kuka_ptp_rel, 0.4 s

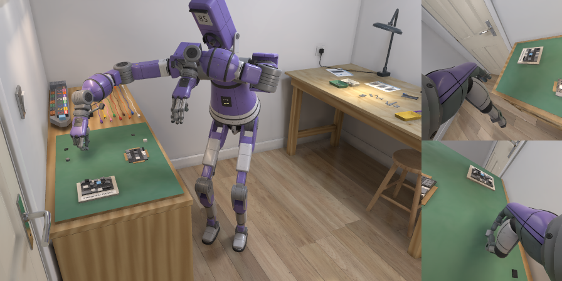R joints 99 75 -74 73 101 -49 -26, 560 -485 40, -1 0 -100, 96 29 -1, 4, tips 18 33 107, 18 59 108, 7 44 63, -10 43 56. L joints 132 16 -78 99 66 -98 79, 532 -39 250, 0 0 -100, -100 0 0, 96, tips 15 12 123, 21 -106 124, 4 -106 125, -13 -107 122. Torso joints 364. Base. Camera 1662 457 766, -84 -28 -46, -31 95 0

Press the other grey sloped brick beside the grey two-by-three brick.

R: PTP_REL {A1 2.79, A2 -0.39, A3 -4.72, A4 21.58, A5 -35.12, A6 -5.10, A7 59.96}
R: GRIP(0.0)
L: PTP_REL {A1 -0.08, A2 -0.02, A3 -0.06, A4 -0.03, A5 -0.05, A6 0.05, A7 0.01}
